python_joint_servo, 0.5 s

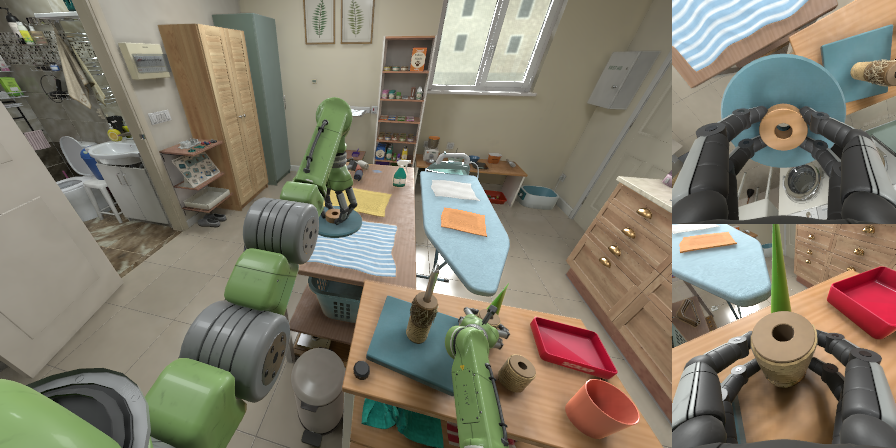R joints -5 4 35 54 125 55 -55, 724 -260 49, 75 -41 -51, -48 -88 0, 55, tips 18 -35 146, 18 35 147, -18 36 146, -18 -35 146. L joints 3 79 28 11 73 -162 138, 686 228 379, 0 -1 -100, -38 -93 0, 33, tips 19 24 146, 18 -26 146, -18 -25 146, -18 24 146. Torso joints 822. Camera 120 30 749, 79 27 -56, 33 -95 0
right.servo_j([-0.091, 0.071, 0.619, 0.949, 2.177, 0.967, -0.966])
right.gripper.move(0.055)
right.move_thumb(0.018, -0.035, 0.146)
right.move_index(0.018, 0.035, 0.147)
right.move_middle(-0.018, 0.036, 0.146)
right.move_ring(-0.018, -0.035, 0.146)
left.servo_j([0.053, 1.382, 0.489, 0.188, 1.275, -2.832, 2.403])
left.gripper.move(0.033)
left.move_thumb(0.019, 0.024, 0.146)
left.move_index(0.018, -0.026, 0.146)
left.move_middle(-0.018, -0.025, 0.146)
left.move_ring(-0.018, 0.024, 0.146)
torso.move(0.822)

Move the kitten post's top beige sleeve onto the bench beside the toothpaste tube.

right.servo_j([-0.075, 0.049, 0.633, 0.960, 2.238, 0.926, -1.021])
right.gripper.move(0.059)
right.move_thumb(0.019, -0.038, 0.146)
right.move_index(0.018, 0.038, 0.147)
right.move_middle(-0.018, 0.038, 0.147)
right.move_ring(-0.018, -0.038, 0.146)
left.servo_j([0.053, 1.385, 0.487, 0.187, 1.275, -2.832, 2.403])
left.gripper.move(0.018)
left.move_thumb(0.018, -0.008, 0.130)
left.move_index(0.020, 0.020, 0.121)
left.move_middle(-0.016, 0.018, 0.122)
left.move_ring(-0.016, -0.019, 0.122)
